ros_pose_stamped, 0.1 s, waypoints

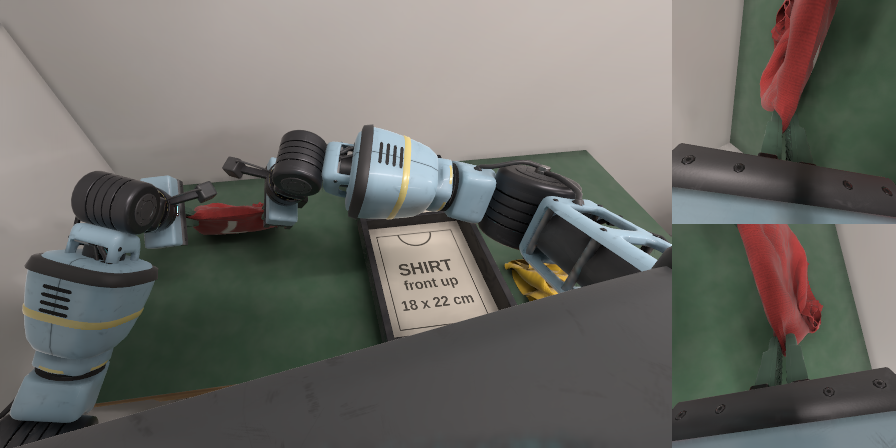R 546 9 930, 40 32 -86, 92 -20 35, 7. L 566 155 932, 54 -11 -84, -83 9 -55, 6. Base. Head -15 52. Camera 130 -20 1399, 59 -16 -79, -26 -97 0
right_pose: {position: {x: 0.5460, y: 0.0086, z: 0.9303}, orientation: {x: 0.727, y: 0.633, z: 0.265, w: 0.011}}
right_gripper: {position: 0.0068}
left_pose: {position: {x: 0.5657, y: 0.1553, z: 0.9324}, orientation: {x: -0.633, y: 0.719, z: -0.230, w: 0.172}}
left_gripper: {position: 0.0064}
base: {forward: 0.0000, left: 0.0000, turn_left: 0.000}
head: {pan: -0.263, tilt: 0.909}

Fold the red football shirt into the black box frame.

right_pose: {position: {x: 0.5460, y: 0.0086, z: 0.9603}, orientation: {x: 0.727, y: 0.633, z: 0.268, w: 0.013}}
right_gripper: {position: 0.0065}
left_pose: {position: {x: 0.5657, y: 0.1553, z: 0.9624}, orientation: {x: -0.632, y: 0.719, z: -0.233, w: 0.173}}
left_gripper: {position: 0.0068}
base: {forward: 0.0000, left: 0.0003, turn_left: 0.000}
